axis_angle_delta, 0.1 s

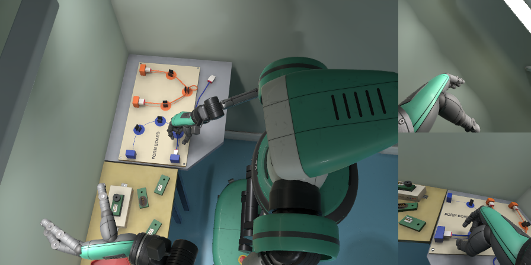R 370 -194 76, 14 36 -92, 94 -34 1, 18, tips 15 23 124, 15 70 126, 7 43 74, -10 40 66, -22 39 59. L 461 217 702, 65 -76 2, -76 -65 0, 96, tips 15 12 123, 21 -106 124, 4 -106 125, -13 -107 122, -28 -104 102. Base. Camera 181 371 1440, 8 -40 -91, -99 -9 -4

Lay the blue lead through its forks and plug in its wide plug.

right position: -0.4 -2.3 0.1; rotation: 0.00 0.00 -1.00 9.5; gripper: 1.9; thumb: 0.0 0.0 0.0; index: 0.0 0.0 -0.1; middle: 0.0 0.0 0.0; ring: 0.0 0.0 0.0; little: 0.0 0.0 0.0
left position: 0.0 0.0 0.0
